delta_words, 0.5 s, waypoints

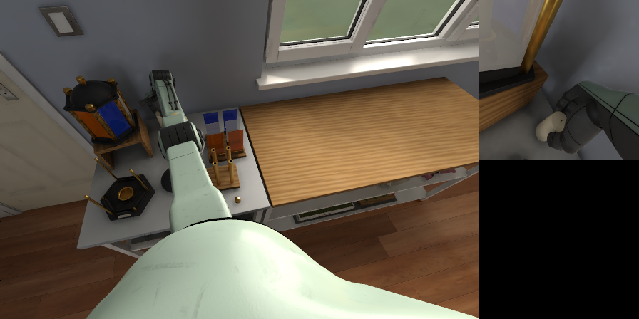R -383 650 722, 0 100 0, -68 0 73, 39, tips 20 25 149, 31 83 150, 8 84 150, -13 49 72. Base. Camera 1467, 0 82 57, 100 0 0

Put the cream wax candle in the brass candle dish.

R up 36 close 15t500508498i499497500m500496499r500501497 B500500500
